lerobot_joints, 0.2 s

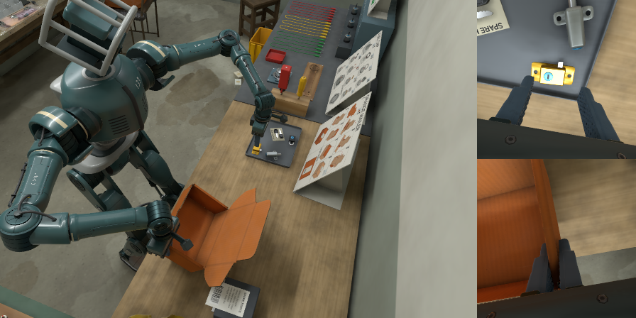R joints 105 56 -112 105 -84 79 -144, 448 -276 133, -1 1 -100, 17 -98 -1, 8. L joints 95 59 -110 96 91 -75 44, 466 335 76, -1 2 -100, 14 -99 -2, 54. Torso joints 381. Base. Camera 804 -584 1100, -27 58 -77, 88 47 5
{"right_j1.pos": 105.1, "right_j2.pos": 56.4, "right_j3.pos": -112.1, "right_j4.pos": 105.0, "right_j5.pos": -83.6, "right_j6.pos": 78.9, "right_j7.pos": -143.8, "right_grip.pos": 8, "left_j1.pos": 95.3, "left_j2.pos": 59.5, "left_j3.pos": -110.0, "left_j4.pos": 96.4, "left_j5.pos": 90.6, "left_j6.pos": -75.4, "left_j7.pos": 44.3, "left_grip.pos": 49, "t1.pos": 380.6, "forward.pos": 0.0, "left.pos": 0.0, "turn_left.pos": 0.0}

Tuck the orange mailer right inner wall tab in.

{"right_j1.pos": 104.4, "right_j2.pos": 58.0, "right_j3.pos": -112.2, "right_j4.pos": 110.9, "right_j5.pos": -88.9, "right_j6.pos": 74.2, "right_j7.pos": -138.3, "right_grip.pos": 4, "left_j1.pos": 95.3, "left_j2.pos": 59.6, "left_j3.pos": -110.0, "left_j4.pos": 96.4, "left_j5.pos": 90.6, "left_j6.pos": -75.3, "left_j7.pos": 44.4, "left_grip.pos": 49, "t1.pos": 380.6, "forward.pos": 0.0, "left.pos": -0.1, "turn_left.pos": 0.0}
